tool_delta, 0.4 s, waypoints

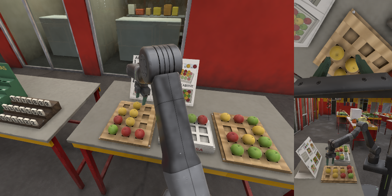R -41 539 722, -13 99 10, 54 16 -83, 67. Base. Camera 626, 0 59 81, 100 0 0

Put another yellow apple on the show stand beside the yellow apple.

R494477520502499500500 B500500500
